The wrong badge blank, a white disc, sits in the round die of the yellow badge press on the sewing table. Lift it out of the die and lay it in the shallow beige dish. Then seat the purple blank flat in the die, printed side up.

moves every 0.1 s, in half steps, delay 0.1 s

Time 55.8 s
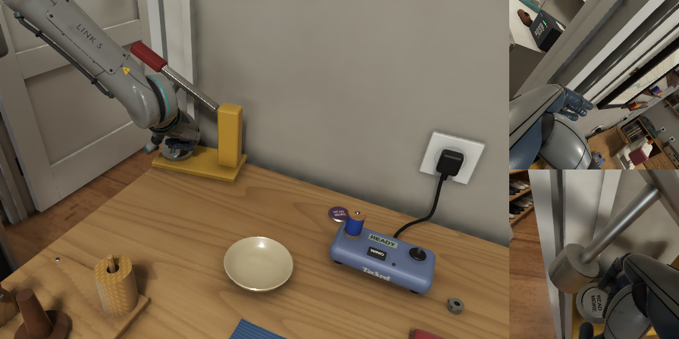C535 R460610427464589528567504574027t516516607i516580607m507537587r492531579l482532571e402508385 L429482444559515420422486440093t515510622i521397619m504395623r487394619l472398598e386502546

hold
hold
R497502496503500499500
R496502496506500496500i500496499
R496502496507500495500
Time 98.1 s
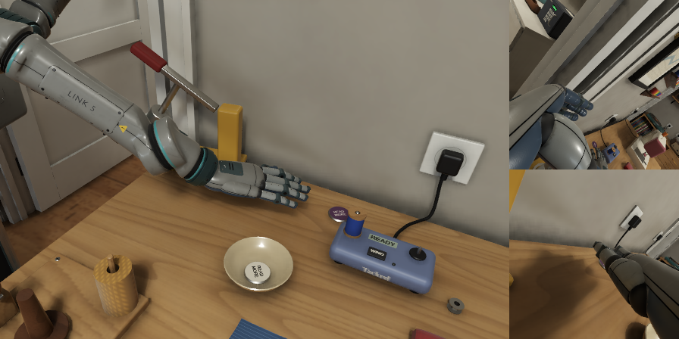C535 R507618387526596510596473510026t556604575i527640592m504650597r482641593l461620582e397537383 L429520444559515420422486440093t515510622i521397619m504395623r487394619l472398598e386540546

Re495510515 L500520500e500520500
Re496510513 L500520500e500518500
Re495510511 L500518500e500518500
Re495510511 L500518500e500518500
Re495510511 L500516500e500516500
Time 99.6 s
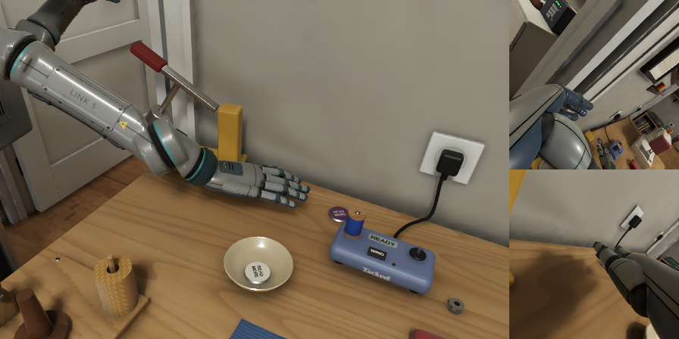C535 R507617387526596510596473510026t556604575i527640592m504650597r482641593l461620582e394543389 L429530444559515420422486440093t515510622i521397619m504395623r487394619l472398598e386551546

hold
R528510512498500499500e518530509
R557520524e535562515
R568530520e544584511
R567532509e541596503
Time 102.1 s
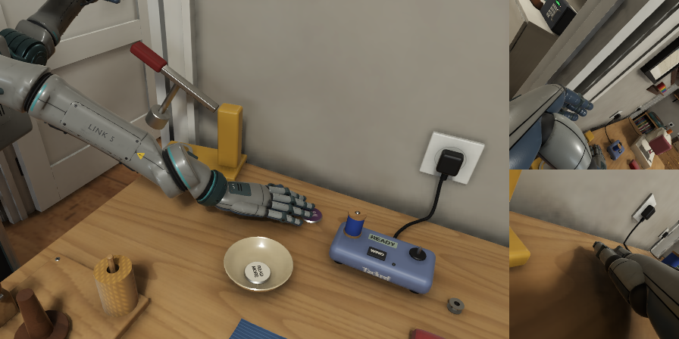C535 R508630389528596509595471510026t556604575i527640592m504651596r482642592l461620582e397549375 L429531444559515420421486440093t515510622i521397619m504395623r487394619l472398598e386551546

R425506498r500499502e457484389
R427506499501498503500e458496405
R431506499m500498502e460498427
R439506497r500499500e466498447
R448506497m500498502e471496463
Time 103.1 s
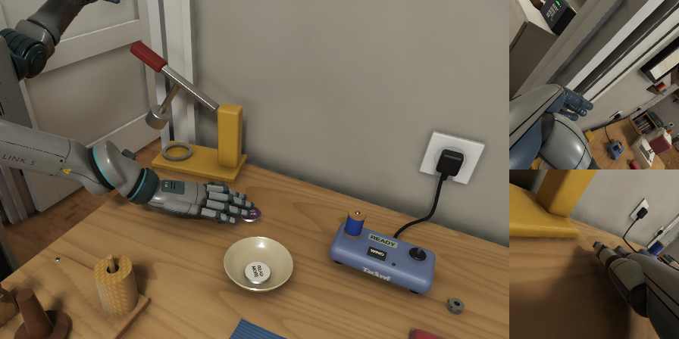C535 R482630389528596509595471510026t556604575i527640592m505650597r482642593l461620582e381547345 L429531444559515420422486440093t515510622i521397619m504395623r487394619l472398598e386551546

R503478499m499497503r500499501
R516464499500500504500m499500501
R530460499501500507500m500501499r500500499
R534464499503500508500m500502498r500501499
R536470495503500508500e522452676
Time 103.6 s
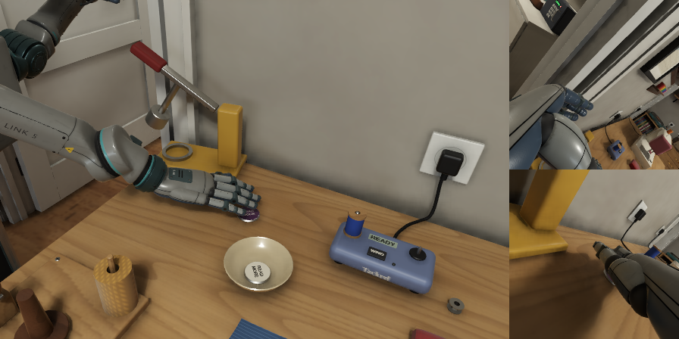C535 R487622389522597511597477510025t556604575i527640592m504649598r482641593l461620582e383534366 L429531444559515421422486439093t515510622i521397619m504395623r487394619l472398598e386551546

R536466495502502505500m500501499e521486651
R530474499503502508500e519510601
R530478497505500509500e520522559
R543476494505500516500e533538537
R561470490507502521500e550562520
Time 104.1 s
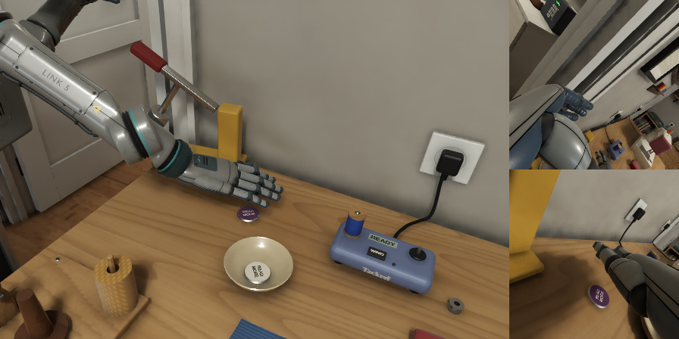C535 R497614387513598514599485509026t556604575i527640592m504650597r482642593l461620582e390537392 L429531444559515421422486439093t515510622i521397619m504395623r487394619l472398598e386551546

R561474490508502524500e555576501
R547484494505502521500
R529488496504502511500
R512494499503500504500
hold
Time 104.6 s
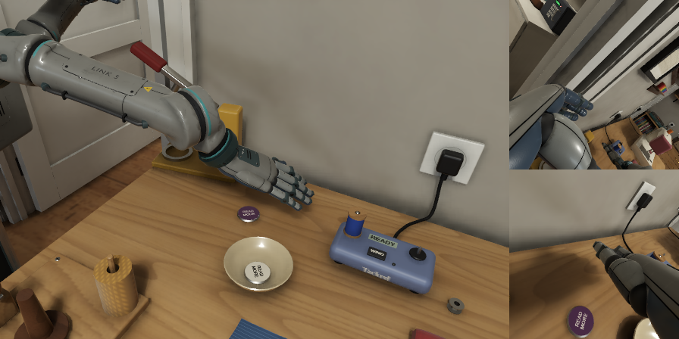C535 R507610386498598519600501507026t556604575i527640592m504650597r482642593l461620582e400552390 L429531444559515420422486440093t515510622i521397619m504395623r487394619l472398598e386551546

hold
hold
Rt502499500i499498503
Rt516484509i496491510m500487512r500494506
Rt521457527i492479519m499442526r501463523l501486512
Rt503429542i491471521m500408510r505417516l508450521
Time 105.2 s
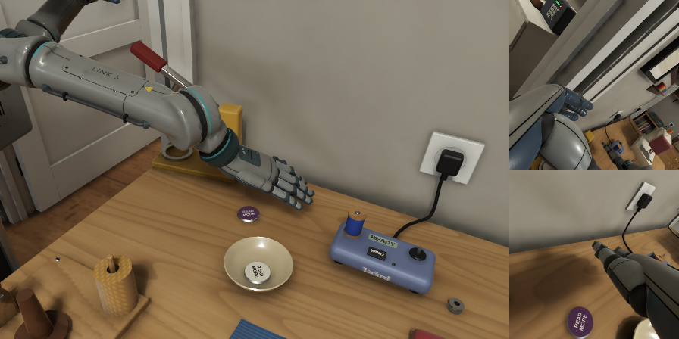C535 R507610386498598519600500507027t565596580i524634598m504642605r482638597l461620582e400552390 L429531444559515420422486440093t515510622i521397619m504395623r487394619l472398598e386551546

Rt463413540i493473516m502406476r508406488l517424503
Rt441425523r507431468l518431478
Rt453459506m502478476l521464470
Rt479480497m501495491l511490481
Rt492491497m501498496r501496492l503497493
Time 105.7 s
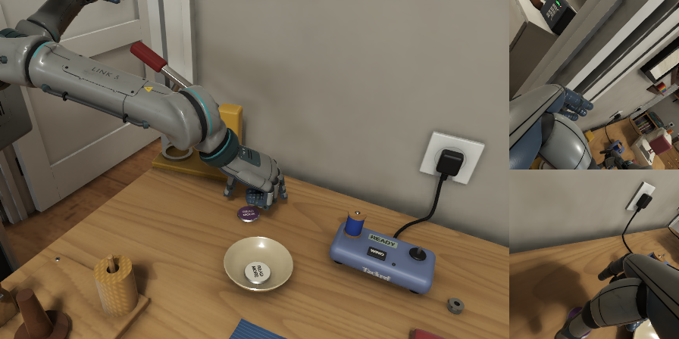C535 R507610386498598519600500507059t521497625i516604618m506538590r491535586l480534575e400552390 L429531444559515420422486440093t515510622i521397619m504395623r487394619l472398598e386551546

Rt496494498m500499498r501497493l501499497
Rt496498499
hold
hold
hold
hold
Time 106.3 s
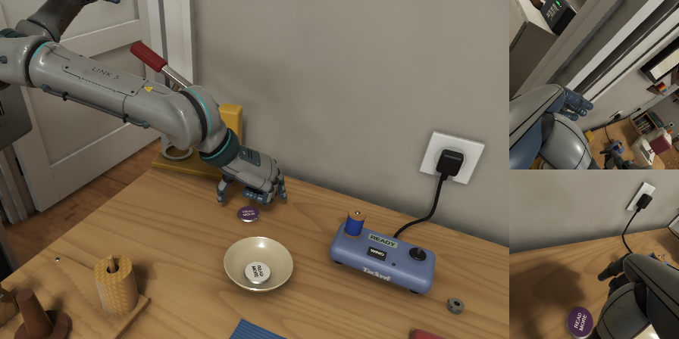C535 R507610386498598519600500507065t515491622i516604618m506537587r492531579l482532571e400552390 L429531444559515420422486440093t515510622i521397619m504395623r487394619l472398598e386551546

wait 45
R497504496499500502500t500507500i499492501
R496510496500500504500t500511500i500480495
R497512496t500511500i501476487
R499514497t500509498
R500514500t500510491i500496493
R499514502t500510487i500498497
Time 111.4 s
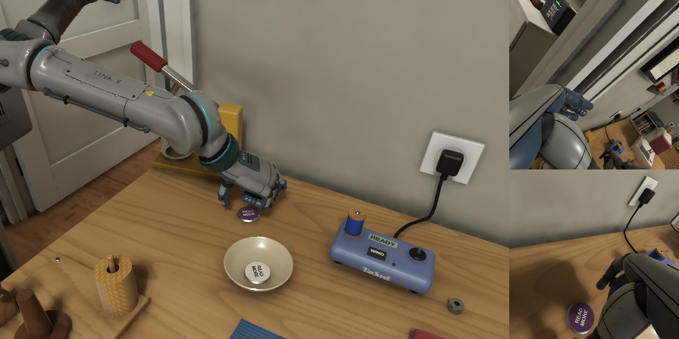C535 R506613385496598519600502507038t515504621i516578607m506537587r492531579l482532571e401553390 L429531444559515420422486440093t515510622i521397619m504395623r487394619l472398598e386551546

R500512500t501511487
R500512500t500505497
R500514500t500509501i502490497m500499497r500499497l501499498
R500514500t499501499i500498500m500500499r500500499l501500500
R500512500t500506497i501493498m500499498r500499497l501500498
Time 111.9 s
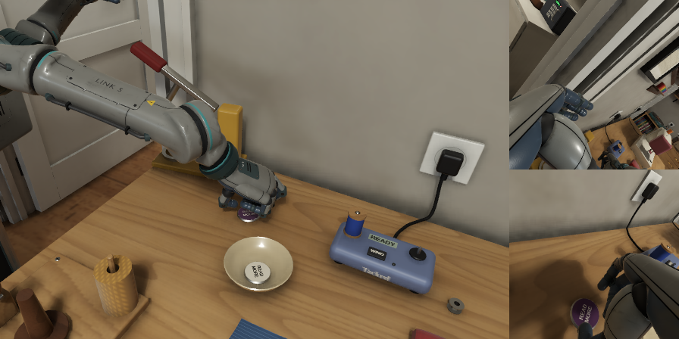C535 R506616385497598519600502507021t516518611i517573604m506536586r492531577l482532570e401554390 L429531444559515420422486440093t515510622i521397619m504395623r487394619l472398598e386551546

R500512500t500498496i499505501m500500502r500500501l500501501
R500512500t501500497
R500512500
R500510500l500500501
R500510500
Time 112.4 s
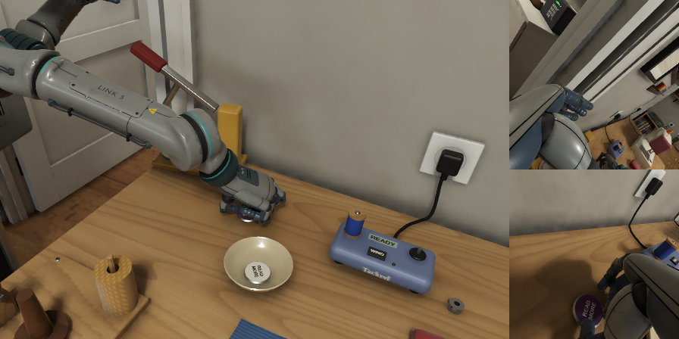C535 R506620385496598519600502507022t516519606i516577605m506536587r492531578l482533570e401555390 L429531444559515420422486440093t515510622i521397619m504395623r487394619l472398598e386551546

R500508500
R500506500
R500508500
R502510501
hold
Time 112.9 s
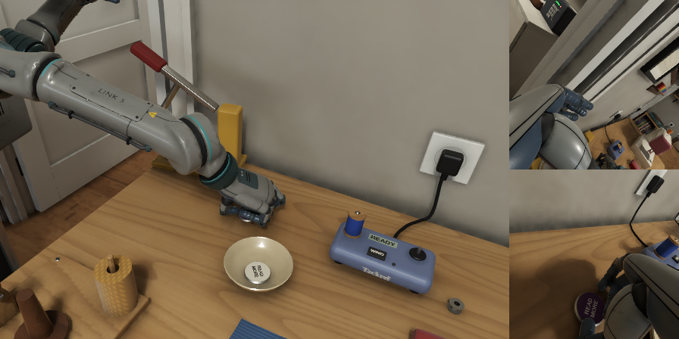C535 R506621385497598519600502507022t517520606i516577605m506536587r492531578l482532570e402556390 L429531444559515420422486440093t515510622i521397619m504395623r487394619l472398598e386551546

hold
R500504500t499497501i500502500
R500498500t499496502
R500496500
R497498501
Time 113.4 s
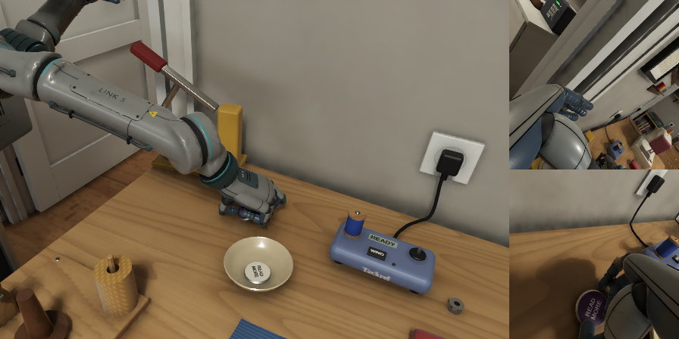C535 R506620385496598519600502507026t516516607i516579605m506536587r492531578l482532570e401555390 L429531444559515420422486440093t515510622i521397619m504395623r487394619l472398598e386551546

R497500501t500500499
R500506500t500501499
R500510500
R500508500
hold
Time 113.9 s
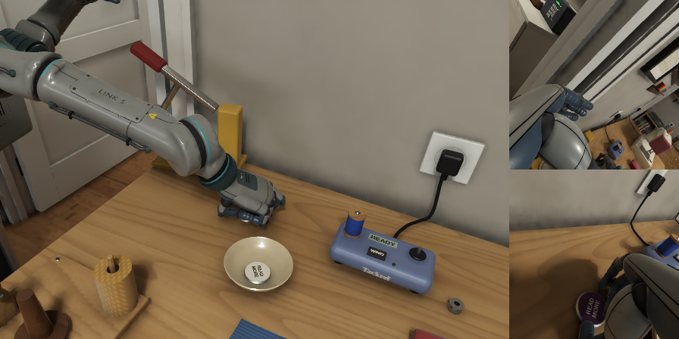C535 R506621385497598519600502507025t516517607i516579605m506536587r492531578l482532570e401555390 L429531444559515420422486440093t515510622i521397619m504395623r487394619l472398598e386551546

hold
R500502500
hold
Rt501504498i500495500
hold
Rt501504498i501495500
Rt501504499i501495500
Rt500501500i500499500r500500499
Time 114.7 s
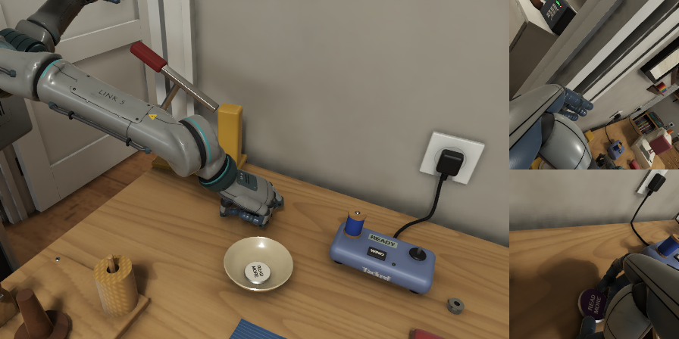C535 R506622385497598519600502507018t517522605i517574605m506536587r492531578l482532570e401555390 L429531444559515420422486440093t515510622i521397619m504395623r487394619l472398598e386551546

Rt500503500i500498499m500499497r500499497l501500498
Rm500498496r500499496l501499496
Rt500503499i500497499m500498496r500499496
Rm500499496r500499496l501499497
Rr500499496l501500498
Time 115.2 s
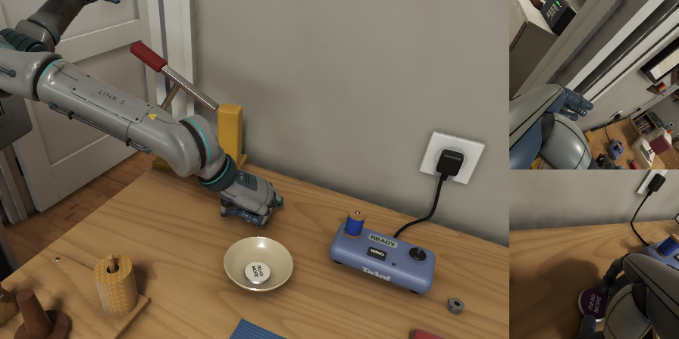C535 R506621385497598519600502507016t517523605i517573605m506534582r492530574l482531566e401555390 L429531444559515420422486440093t515510622i521397619m504395623r487394619l472398598e386551546

Rm500500497l501500498
Rm500500497r500500497
R500500500
hold
R500498500
R500496500
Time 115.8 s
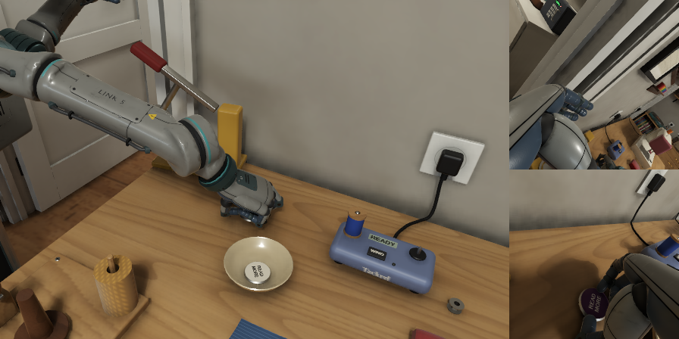C535 R506621385497598519600502507016t517523604i517573605m506534578r492529571l483531564e401555390 L429531444559515420422486440093t515510622i521397619m504395623r487394619l472398598e386551546

R500494500
R500492500
R500490500
R500486500
R500482500
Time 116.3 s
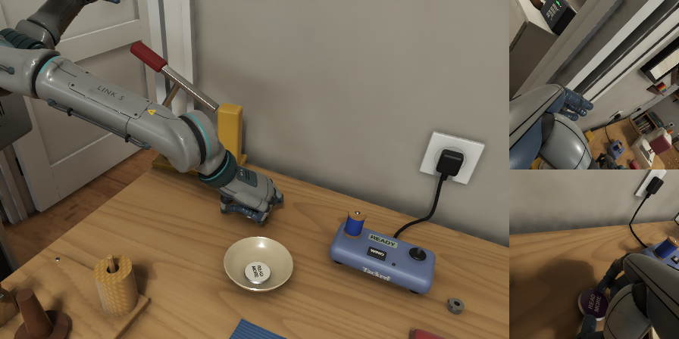C535 R506619385497598519600502507016t517523604i517573605m506534578r492529571l483531564e401554390 L429531444559515420422486440093t515510622i521397619m504395623r487394619l472398598e386551546

R500478500
R500476500e496492496
R500476500e496492496
R500484500e496494498
hold
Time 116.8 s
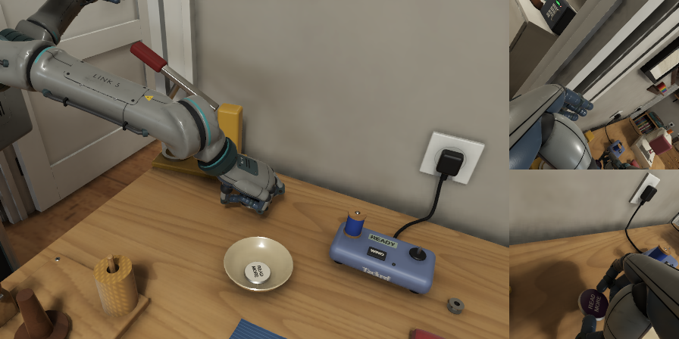C535 R506613385497598519600502507016t517523604i517573605m506534578r492529571l483531564e400553390 L429531444559515420422486440093t515510622i521397619m504395623r487394619l472398598e386551546

hold
hold
R480498504501492498500
R460494509503484499500
R446490514503478499500
R439494519504474500500
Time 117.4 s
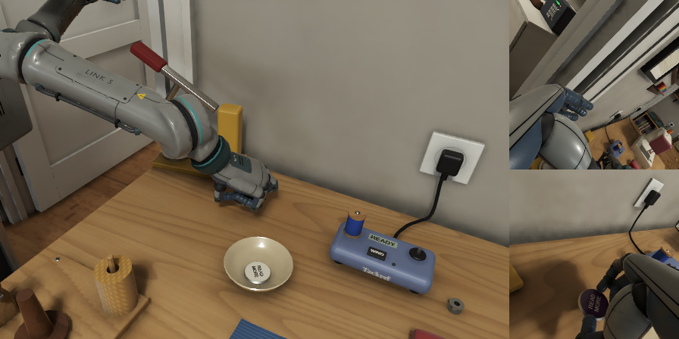C535 R500612386496598520599501515016t517523604i517573605m506534578r492529571l483531564e396545390 L429531444559515420422486440093t515510622i521397619m504395623r487394619l472398598e386551546

R437496524504472500500e465452485
R435494528504470502500e467456481
R434494530504470502500e468464484
R436498531504470502500e470468488
R437500533505472503500e472472488
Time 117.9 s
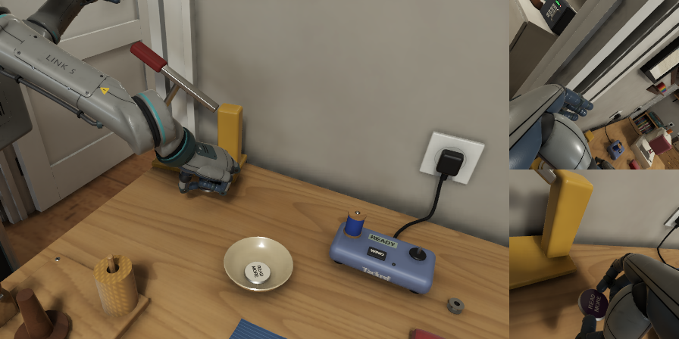C535 R482611394491597521591500541016t517523604i517573605m506534578r492529571l483531564e386533386 L429531444559515420421486440093t515510622i521397619m504395623r487394619l472398598e386551546

R438498536505472503500e474476489
R438500539504470502500e476480490
R441502542503470504500e479482492
R446502547503472504500
R449502553504472502500
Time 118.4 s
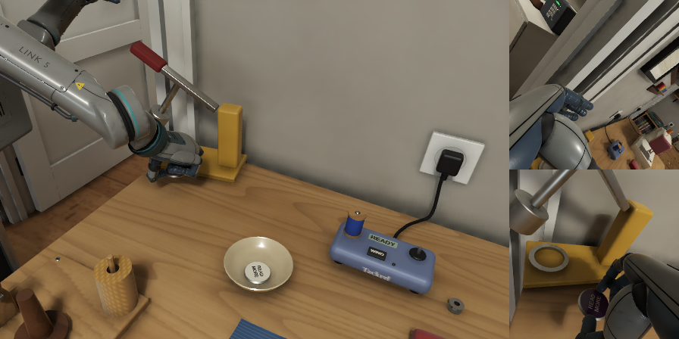C535 R465611405484597521577499564016t517523604i517573605m506534578r492529571l483531564e379527385 L429531444559515420421486440093t515510622i521397619m504395623r487394619l472398598e386551546

R466504564504474502500
R484506573503478504500
R507512577501484503500e522518527
R524512574500490500500e529526528
R526512555
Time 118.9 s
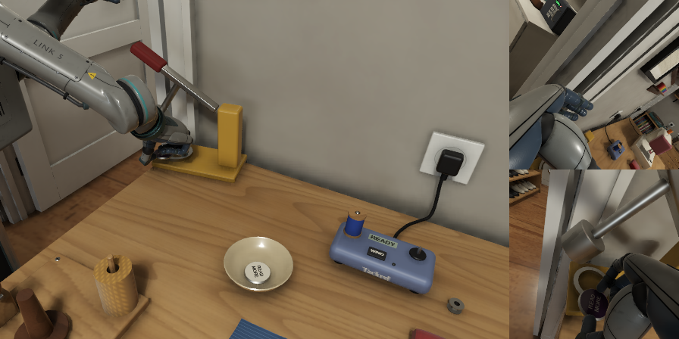C535 R460613424479596518562499578016t517523604i517573605m506534578r492529571l483531564e383530391 L429531444559515420422486439093t515510622i521397619m504395623r487394619l472398598e386551546

R521510535
R510506516502500501500
hold
hold
hold
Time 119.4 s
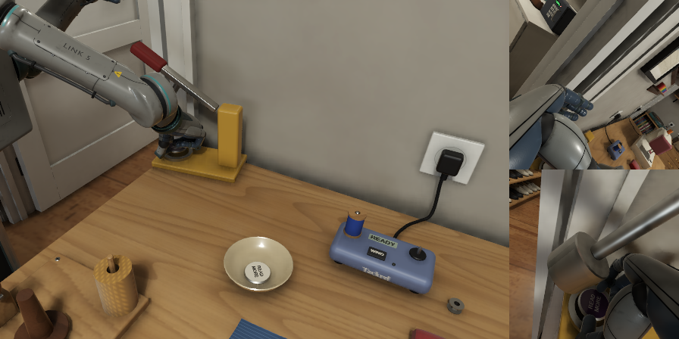C535 R464615430478596519561499579016t517523604i517573605m506534578r492529571l483531564e385533393 L429531444559515420422486440093t515510622i521397619m504395623r487394619l472398598e386551546

R502502501495500502500e504504502
R504506500490500506500e507508508
R504506500490500506500
R502508501493500505500e507508504
R499508502e506506496
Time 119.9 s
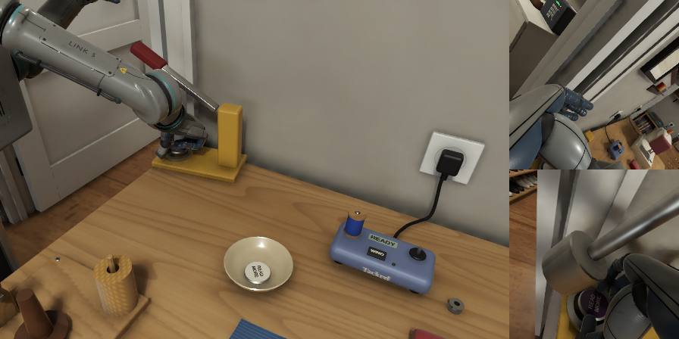C535 R464616430474596513561506579016t517523604i517573605m506534578r492529571l483531564e387534395 L429531444559515420422486440093t515510622i521397619m504395623r487394619l472398598e386551546

Re504502497
R501502498
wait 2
R500502500
hold
R500504500
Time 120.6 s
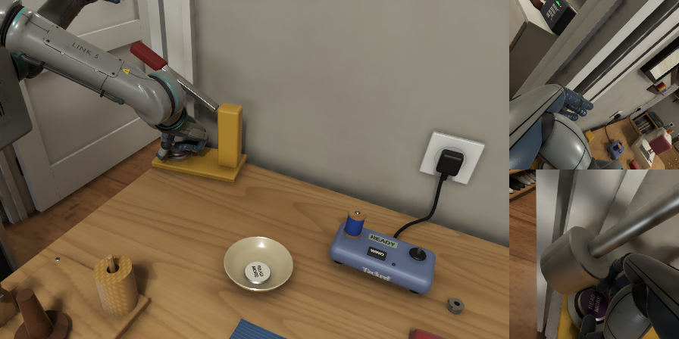C535 R464617430474596513561506579016t517523605i517573605m506534578r492529571l483531564e387535394 L429531444559515420422486440093t515510622i521397619m504395623r487394619l472398598e386551546

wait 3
Rt500501500i500499500
Rt500499500i500501500r500500499
Rt500497501i500503500r500500499
Rt499496502i499505500r499500500
Rt499496502r499500500
Rr500500499
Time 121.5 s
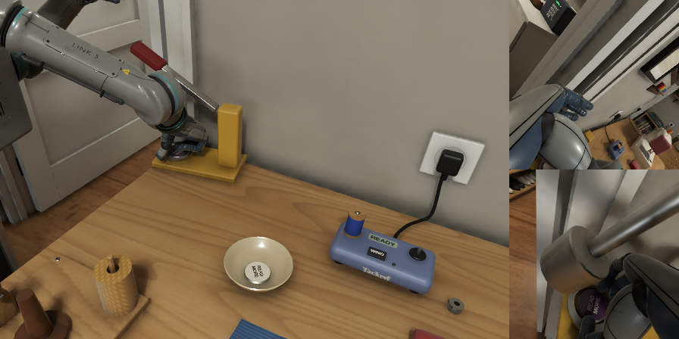C535 R464617430474596513561506579018t517521605i517575604m506534578r492529572l483531564e387535394 L429531444559515420422486440093t515510622i521397619m504395623r487394619l472398598e386551546

Rt499497501i499504501r501500500
Rt499497501i499504501
R500504500t499496501i499505501
hold
R500502500
R500500500t499497501i499505501
R500496500r499500499
R500490500t499499500
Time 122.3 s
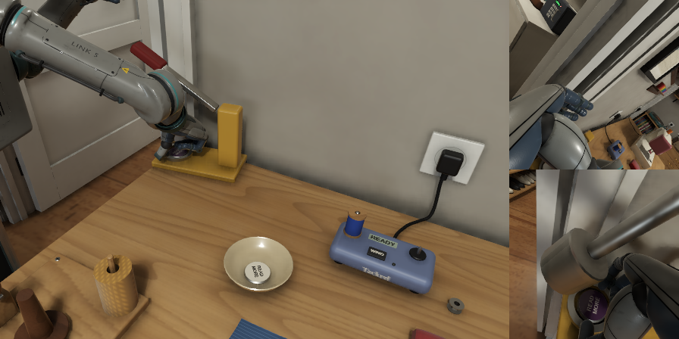C535 R464616430474596512561507579024t516516607i516578604m506534578r493529572l483531564e387534394 L429531444559515420422486440093t515510622i521397619m504395623r487394619l472398598e386551546

R500486500t500501499
R498484499i500498500m500501504r500501503l500500502
R498490499i500497500m500502506
Rt500501500m500502506r500501503l499501504
Rm500501504r499501503l499501504
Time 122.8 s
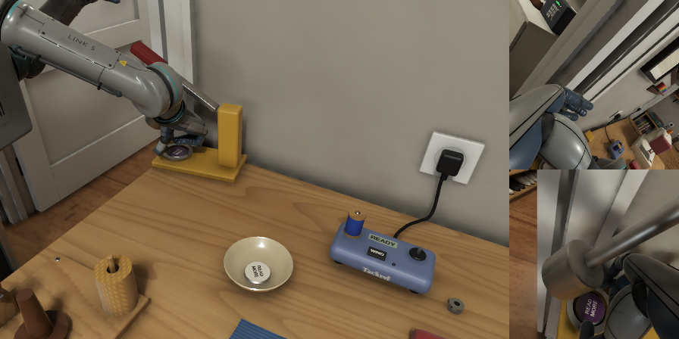C535 R464613430474596512561507579025t516517606i516579605m506535583r492530575l483531566e386533395 L429531444559515420422486440093t515510622i521397619m504395623r487394619l472398598e386551546

Ri500499500m500501503r499501503l500501502
R497498496t499494504i499505507l500501502
R484494479t499493506i499506509l500501502
R470492456500502500500l500500502
R459488439501504498500t500497503e463464462
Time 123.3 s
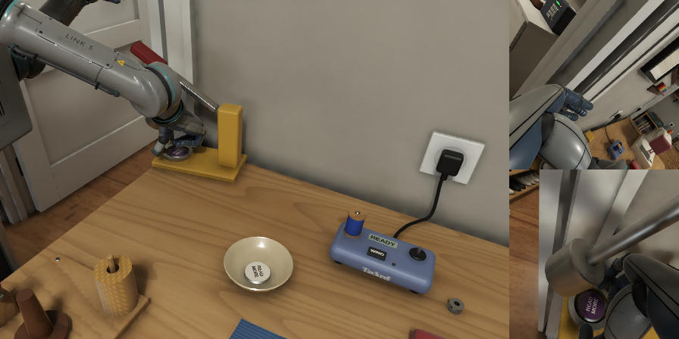C535 R462612427474596512561507579033t515512611i515584613m506536587r491531578l482533569e383530393 L429531444559515420422486440093t515510622i521397619m504395623r487394619l472398598e386551546

R454484430502506496500e455460455
R457480425504510491500e447462472
R467478423506516487500
R481472426509520487500
R493468428510522485500
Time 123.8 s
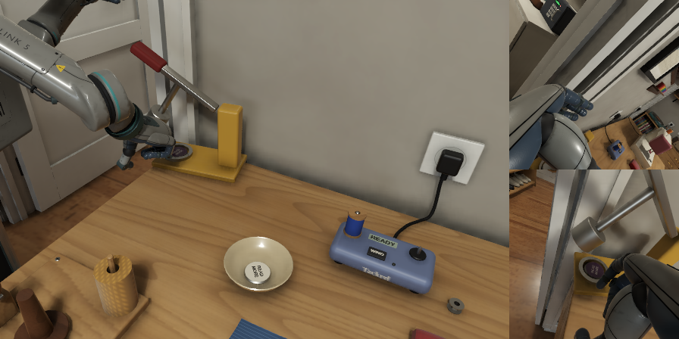C535 R451607407484597519570498572035t515510613i515585614m506536587r491531578l482532570e369520382 L429531444559515420421486440093t515510622i521397619m504395623r487394619l472398598e386551546

R503464426509522482500
R510460431509522482500
R511466445507518486500e471494463
R511478463505512489500
R507490481
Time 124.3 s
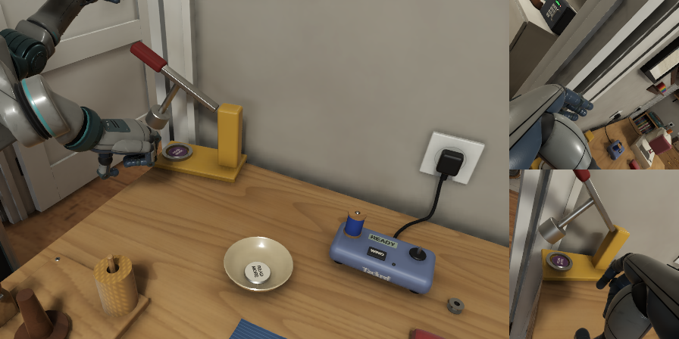C535 R453598390503596528580481556035t515510613i515585614m506536587r491531578l482532570e359518372 L429531444559515420421486440093t515510622i521397619m504395623r487394619l472398598e386551546

R503496495
hold
hold
hold
hold
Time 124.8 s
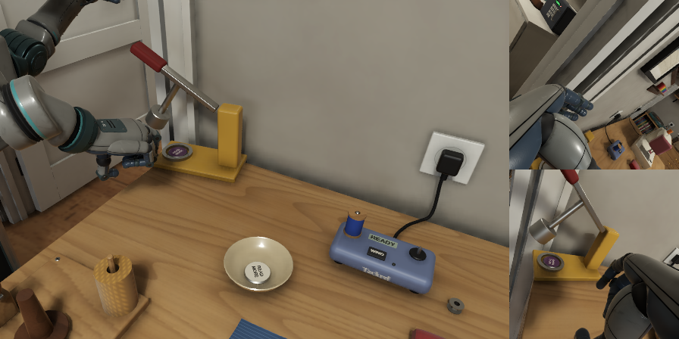C535 R454597389505596529581479555035t515510613i515585614m506536587r491531578l482532570e359518372 L429531444559515420422486440093t515510622i521397619m504395623r487394619l472398598e386551546

hold
hold
hold
hold
hold
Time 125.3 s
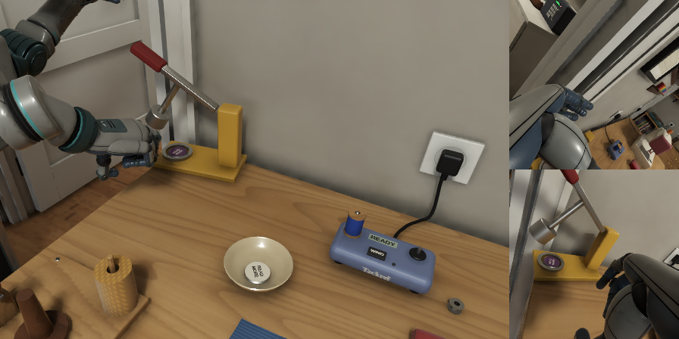C535 R454597389505596529581480555035t515510613i515585614m506536587r491531578l482532570e359518372 L429531444559515420422486440093t515510622i521397619m504395623r487394619l472398598e386551546

done
